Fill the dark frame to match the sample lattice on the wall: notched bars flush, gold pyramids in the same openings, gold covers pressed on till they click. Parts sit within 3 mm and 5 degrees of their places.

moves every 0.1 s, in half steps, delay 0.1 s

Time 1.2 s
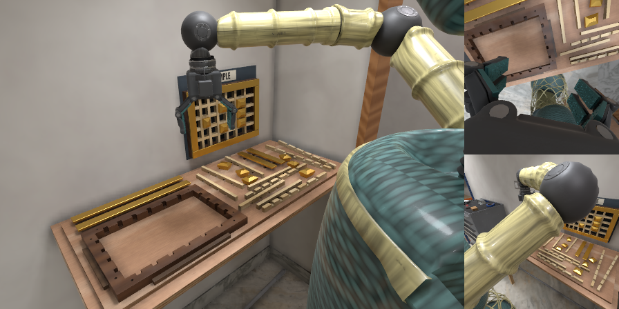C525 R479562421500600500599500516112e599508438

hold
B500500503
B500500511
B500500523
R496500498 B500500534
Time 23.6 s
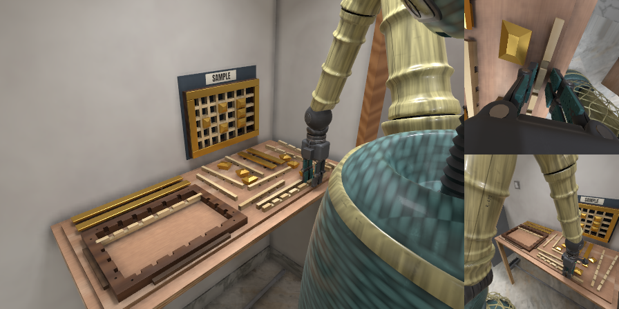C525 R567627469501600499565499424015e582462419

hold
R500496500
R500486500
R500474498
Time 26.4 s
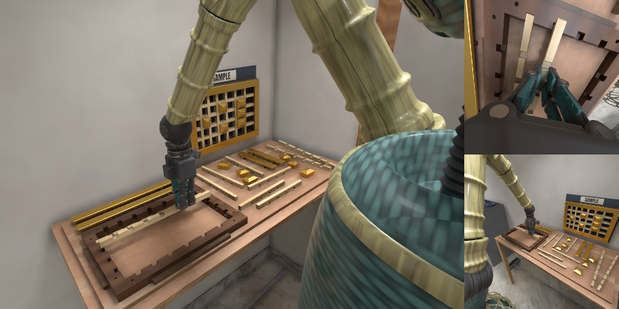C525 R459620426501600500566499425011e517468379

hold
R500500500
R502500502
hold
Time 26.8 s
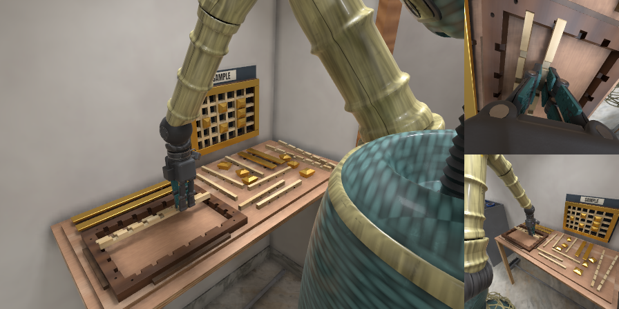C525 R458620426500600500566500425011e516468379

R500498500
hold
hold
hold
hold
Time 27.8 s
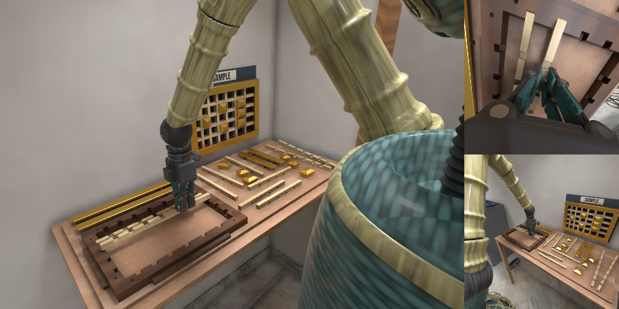C525 R459622426501600500567500426011e516469380

R500516500
R500518500
R500516500
R500510500
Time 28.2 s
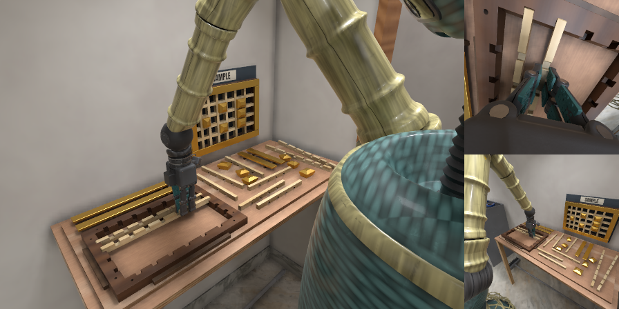C525 R459626426501600500567499426011e513471382

R500506500
hold
hold
R500502498500500500510
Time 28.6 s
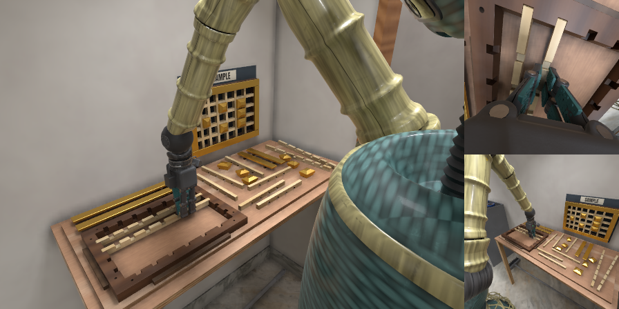C525 R459627426501600500567500426011e513471382

R500500498
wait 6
R500500500
hold
hold
R502488500
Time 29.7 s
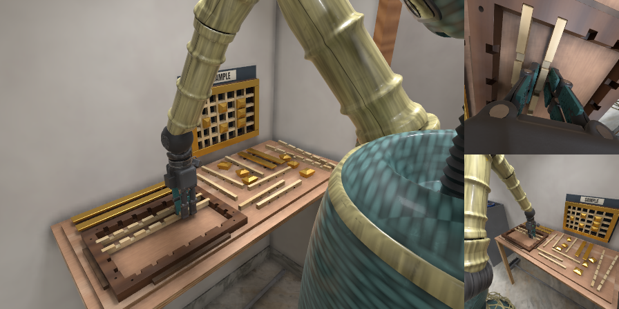C525 R459627426501600500567500426022e513471382

R502474502
R510460508500496500500
R522452522500492500504
R551466545500484500500
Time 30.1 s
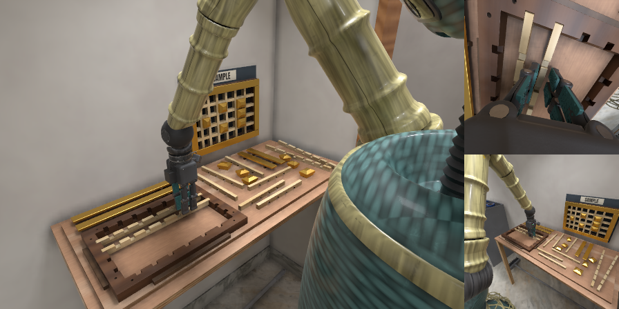C525 R460620428500600500568500427022e519467381

R573484567500474500500e563480565
R585496581500470500500e569486583
R589498585500470500500e569490579
R589500583500468498500e571496575
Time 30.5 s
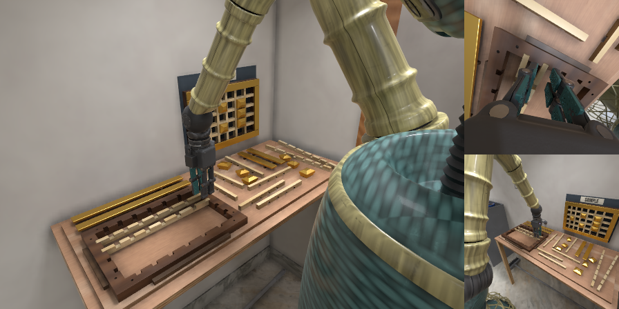C525 R477617443500600499581500441026e535463397

R589500583500468498500e573500573
R593500587500468498500e577500569
R593500587502468500500e579502565
R591500585502468500500e581506561
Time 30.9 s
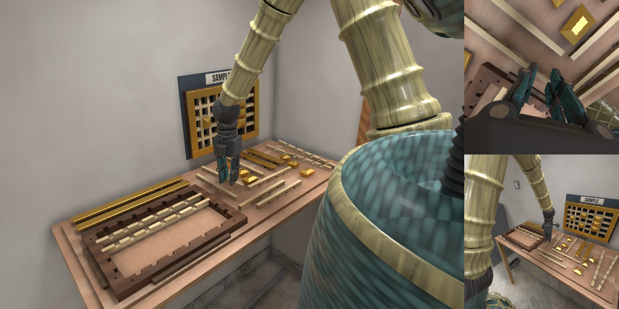C525 R497616461500600499593499463026e553463414

R589500583502470498500e581510557
R589498585502470498500
R591498587502468500500
R591500585502468500500
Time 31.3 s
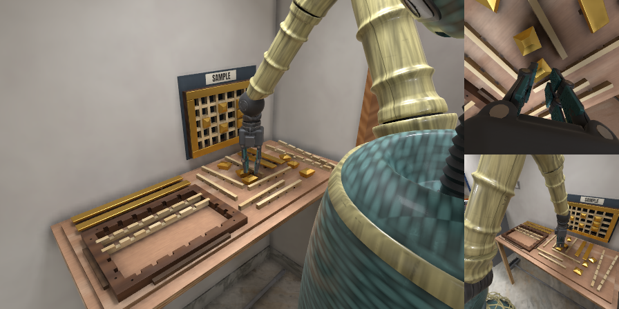C525 R517616480500600499599500486026e573467426

R589498585502468498500e589526547
R589498585500468498500
R591498587502468500500
R591500587502470500500
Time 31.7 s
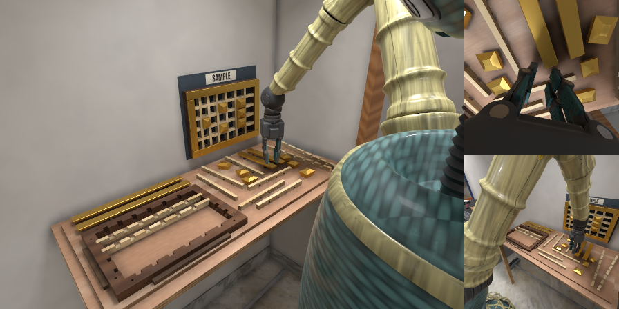C525 R538616499500600499599500511026e595473436

R589498585502470498500e546524523
R587498585502468498500e506512514
R589498585502468498500e484508512
R585498581502470498500e480510514
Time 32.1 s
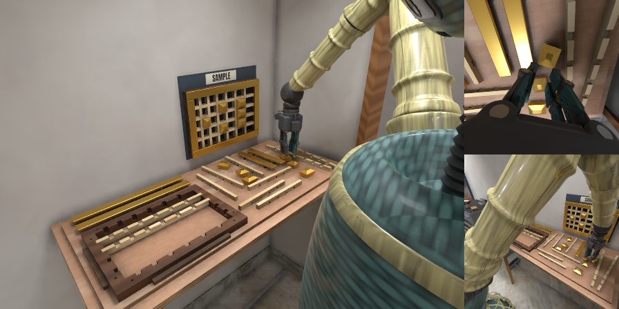C525 R558617517500600499594500534026e601478441

R579498575502474500500e482512518
R559510557502480500500e482516522
R537522537502486498500
R518524518
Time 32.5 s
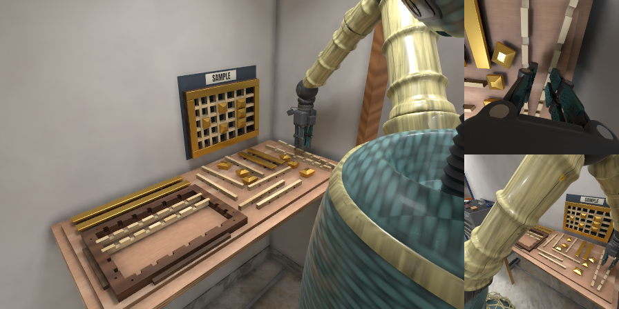C525 R572617530500600499587501550026e600481444

R506518506502498500500
R502510500
R500504498
R496502498
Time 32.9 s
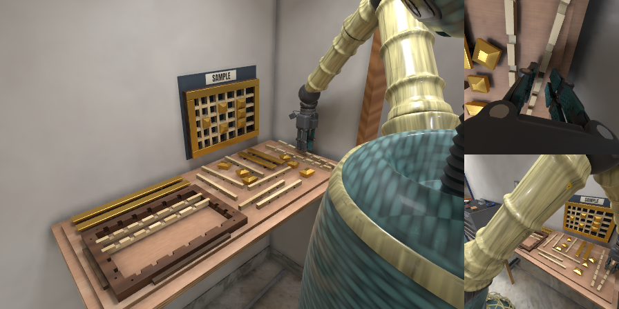C525 R575622533500600499585500552026e600484448

hold
hold
hold
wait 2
R500506498502500498500
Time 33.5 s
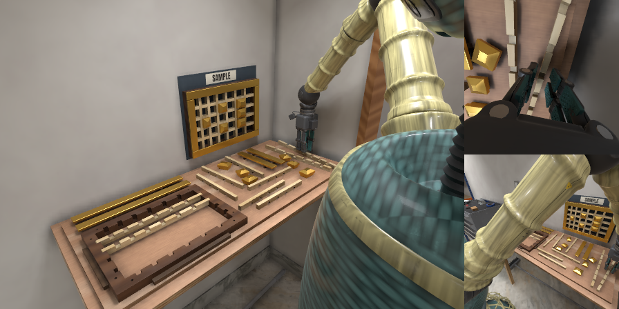C525 R575622533500600499585500552026e600484448

R500512500
R502516500
R502516500
R500512498
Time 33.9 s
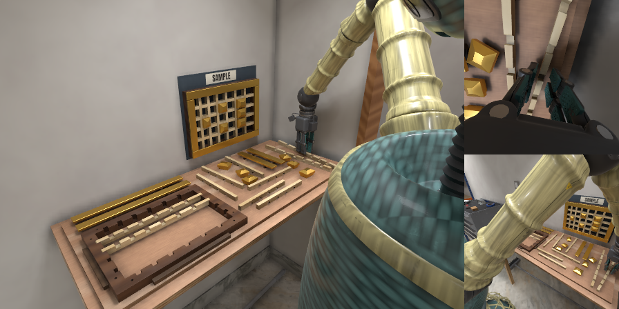C525 R575625533501600500585499552026e599485449

R498506498
hold
hold
R500500500500500500474
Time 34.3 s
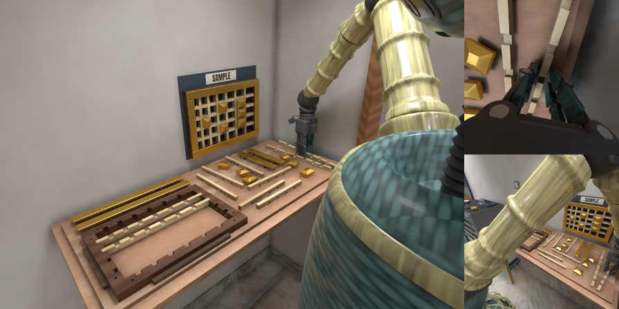C525 R575627533501600500585499552026e598486450

hold
R500498498
hold
R500496498
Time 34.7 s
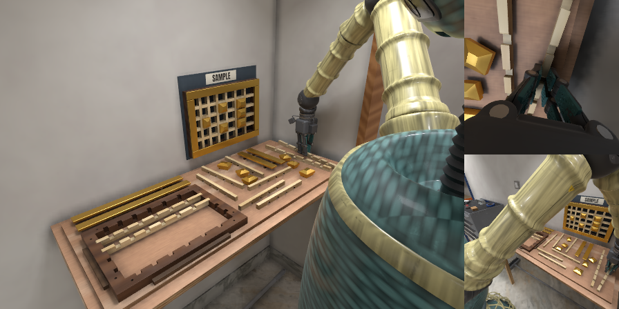C525 R575627533501600500585499552011e598486450

R500486500
R500474498
R498458496
R492448492500502500500
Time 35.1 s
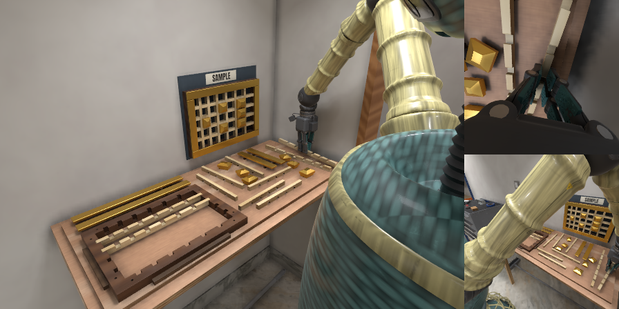C525 R575622533501600500585499552011e599483447

R474452472500508500500
R451462449500516500500
R429476427500522498500
R417490413500526498500
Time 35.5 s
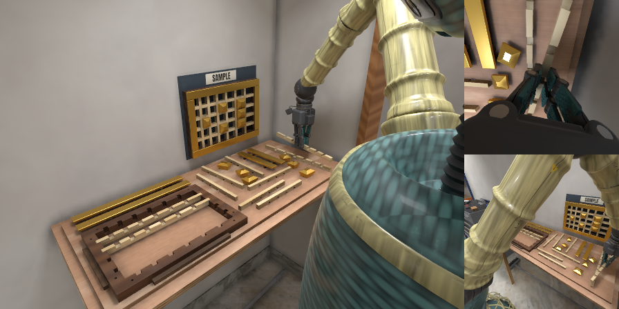C525 R565614523501600500590498543011e590475438

R415498407500528500500
R415500409498528502500e435470451
R417500411498528502500e435474451
R415498409498528502500e429474447
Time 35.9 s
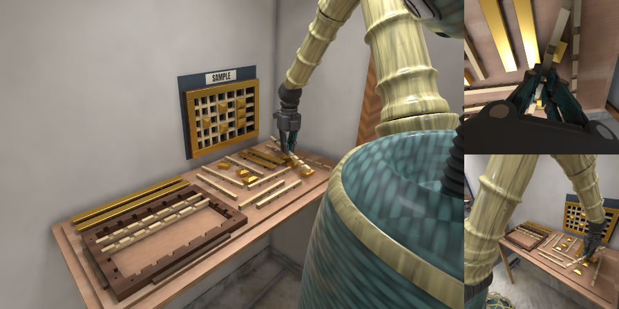C525 R546614503502600500598498522011e572467427

R413498407500526500500e427478443
R413498407500526500500e425482439
R413500409498528502500
R415498411498528502500
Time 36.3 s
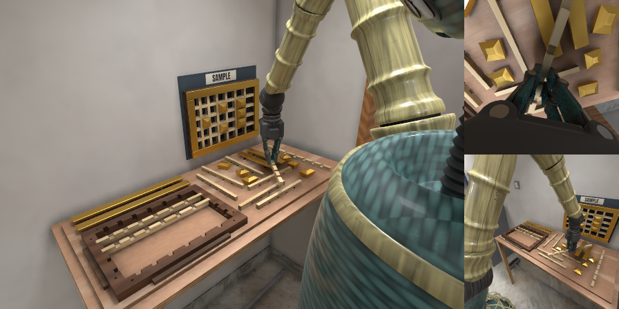C525 R527614483502600501600498501011e555463413

R415498409498528502500
R413498409498528502500
R413500409500528502500
R413500409500528500500
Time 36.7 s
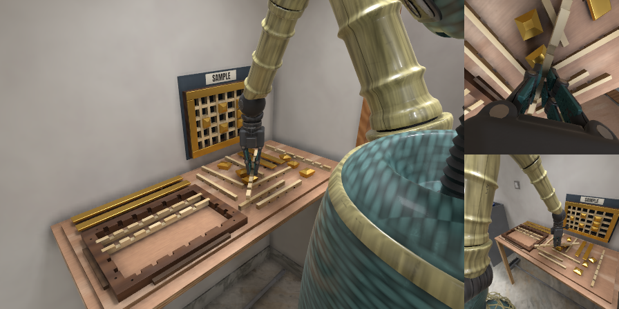C525 R508615463502600501598499480011e538462397

R415498409498528500500
R415498409498528502500
R415498411498526504500
R413498411498526502500
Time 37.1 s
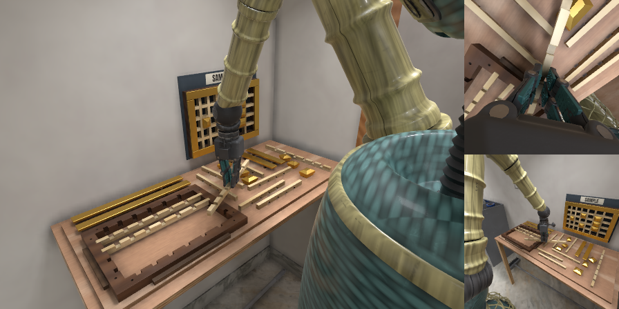C525 R492615446502600500592498462011e527463382

R411498409498528502500e467508432
R413498409500528502500e493500466
R413498411500528502500e508496490
R413498411498528502500e506498500
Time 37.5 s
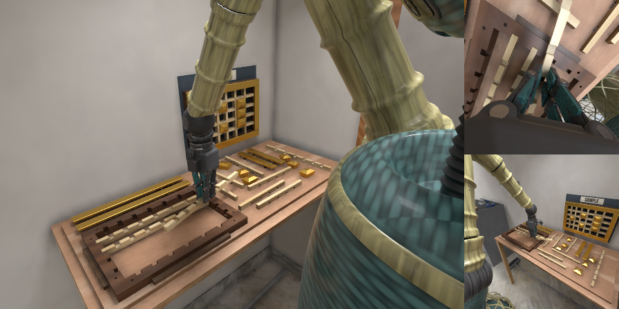C525 R472615426502600501582499443011e519464367

R415498413498526502500e500500502
R421498421498522502500e496502504
R439506439498518502500e490506510
R459516461498514502500e488508518
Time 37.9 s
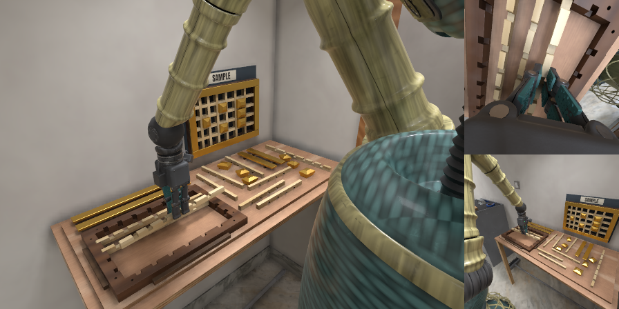C525 R454616407502600500569499428011e517466365

R476520480e490508524
R490516492e494506526
R496510496e498502524
R498506498e500500520
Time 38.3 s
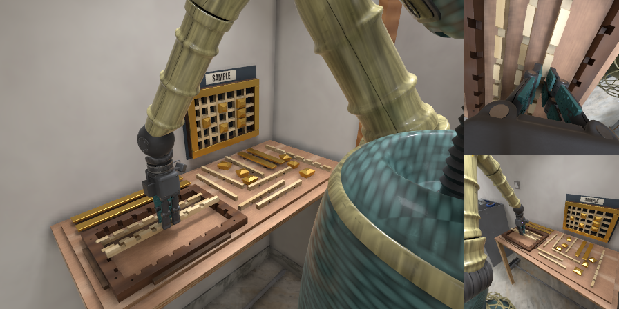C525 R451620404501600500567499426011e516467370

Re502500512
R500500500
R502500500500502500500
hold
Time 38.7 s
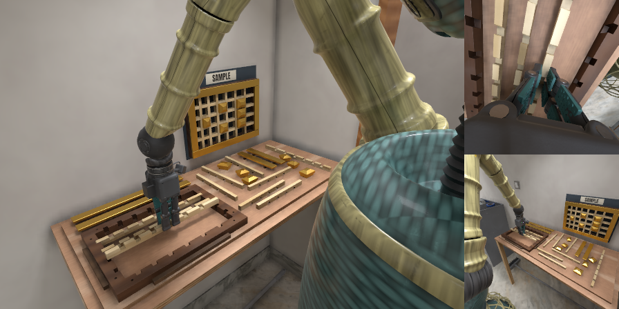C525 R451620404501600500566499425011e516467371

hold
R500502502
R502506502502500500500
R502508502
R500506500
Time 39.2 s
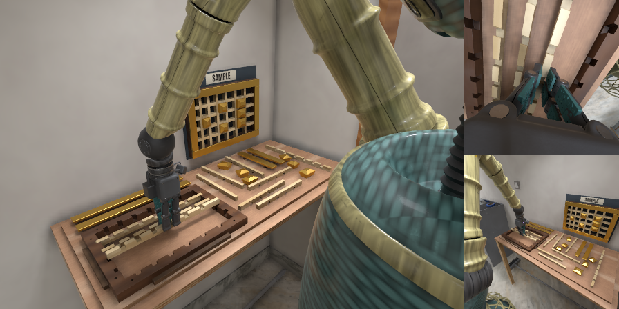C525 R451621405501600500566499425011e515467371

R498504500
R500506500
R500510500
R500514500
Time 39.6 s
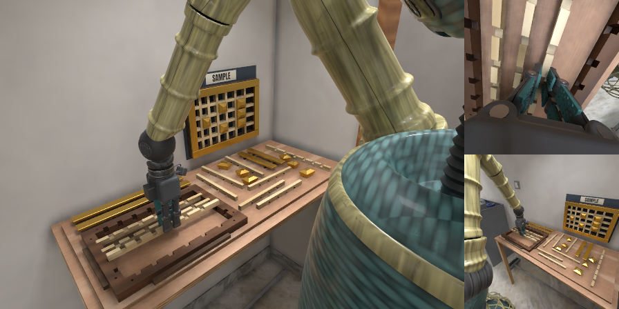C525 R451623405501600501566500425011e513468370

R500518500
R502520500
R502516500
R502512500
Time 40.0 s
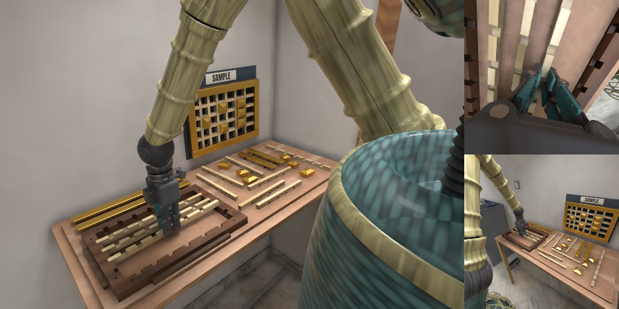C525 R451626405500600500567500425011e512470373

hold
hold
R500504500502502498510
R500502498
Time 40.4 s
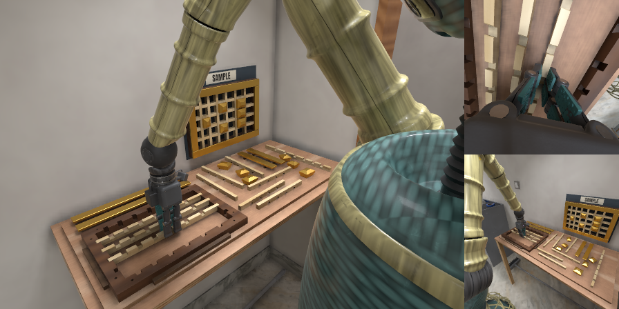C525 R451627405500600500567500425011e512470374

hold
hold
R500498500500500500500
hold
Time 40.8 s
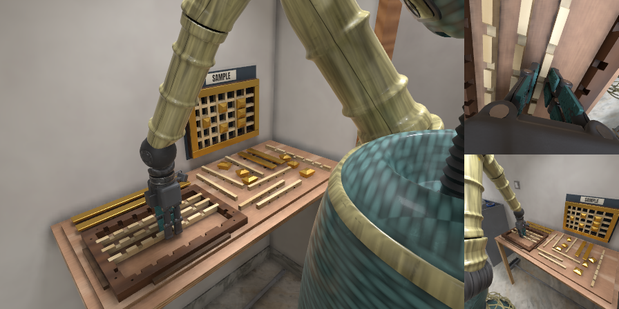C525 R451627404501600500566500425022e511470372

hold
hold
R500488500
R502474504
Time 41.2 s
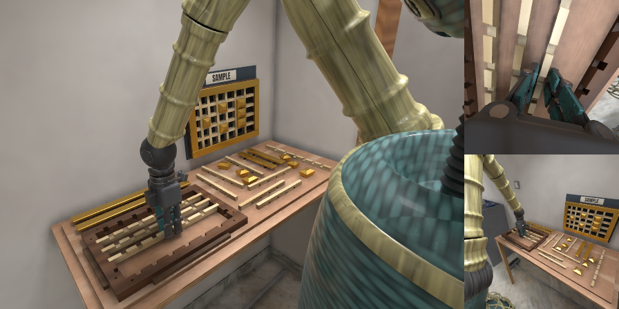C525 R451627404500600500566500425022e512470372

R510458512500496500500
R524452524500490500503
R549466549500480500500
R571484573500472500500e561478573
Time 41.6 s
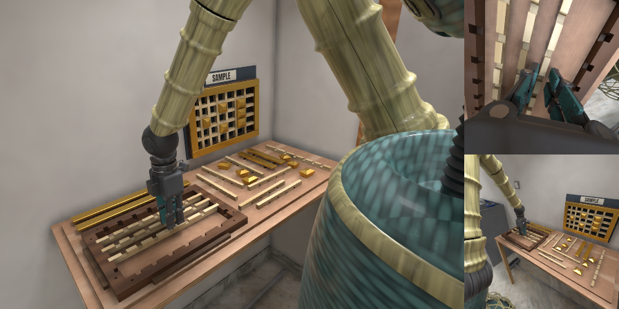C525 R454619407500600500569500427024e519466372

R585496589500466500500e567484589
R587498593500466500500e567488587
R587498589500466498500e569492583
R589500589502464498500e573496581
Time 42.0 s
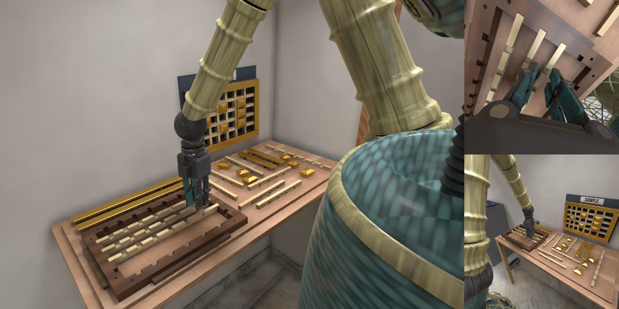C525 R471616425500600500584500446025e533462390

R591502593502464498500
R589500593500466498500
R589500593500466498500
R589500591502464498500e587510565
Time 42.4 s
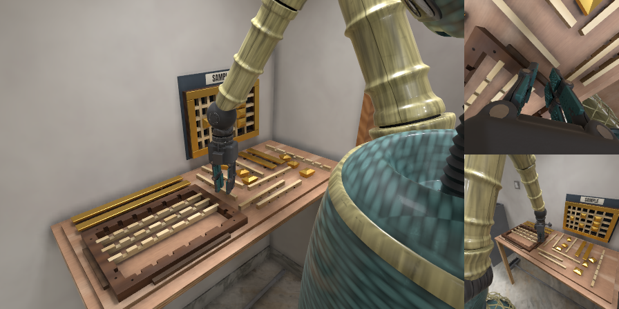C525 R491616445500600499595500470025e552461408

R587500591502464500500
R587498591502466500500
R589498593502466498500e591520553
R587498593502466498500e595526551
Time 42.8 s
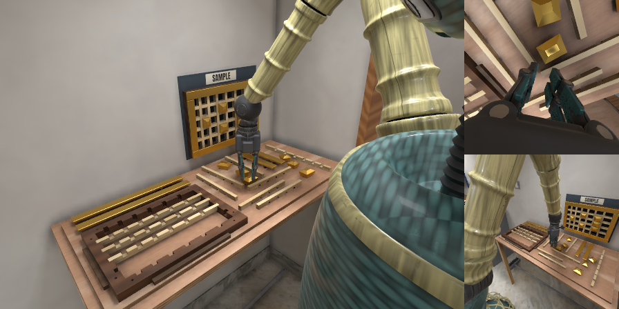C525 R514616468500600499600500500025e579466426

R587500591502466498500e595530547
R587500591502466498500e595534543
R587498593502464498500e595538539
R587498593502464498500e570530527
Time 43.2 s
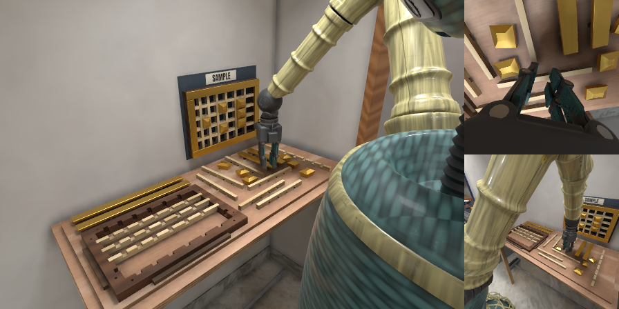C525 R533616488500600499596500526025e602474436

R587498593502466498500e528512510
R585498593502466498500e494500502
R583496589502466498500e478498502
R579498583502470500500e470498504
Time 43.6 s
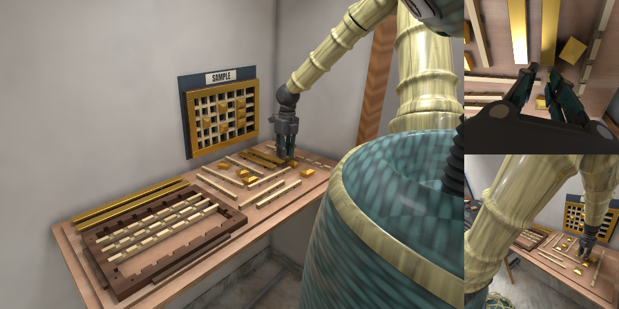C525 R552616508501600499586500551025e605477439

R563504567502476500500e466502509
R543510547502482498500e466504513
R524514528502490498500e468504510
R510514512e474502506
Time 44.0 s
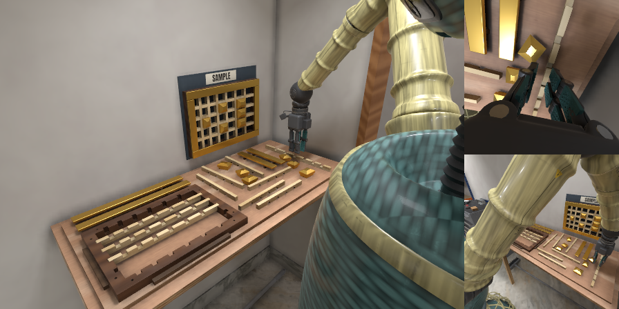C525 R565618521501600499576500565025e600478441

R504512502e474500504
R500506500e478496500
R496502500502498500500
hold
